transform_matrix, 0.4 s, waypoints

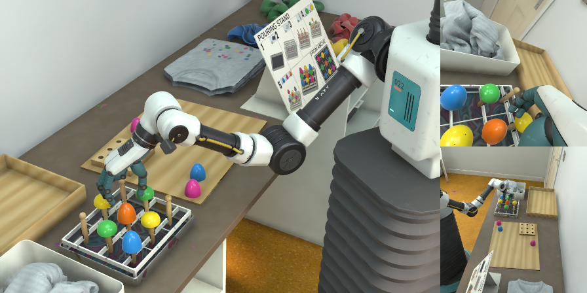R 626 -259 132, 0 0 -100, 100 -10 0, 52, tips 14 14 124, 24 81 126, 6 80 125, -10 41 65, -21 39 59. Base. Camera 921 855 1025, -36 -75 -56, -90 43 0
matrix: 0.099 0.995 0.000 0.626 0.995 -0.099 0.001 -0.259 0.001 0.000 -1.000 0.132; gripper: 0.052; thumb: 0.014 0.014 0.124; index: 0.024 0.081 0.126; middle: 0.006 0.080 0.125; ring: -0.010 0.041 0.065; little: -0.021 0.039 0.059
base: 0.000 0.000 0.000

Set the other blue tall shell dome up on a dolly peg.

matrix: 0.391 0.920 -0.011 0.503 0.920 -0.391 0.035 -0.356 0.028 -0.024 -0.999 0.143; middle: 0.006 0.081 0.125; little: -0.021 0.039 0.060
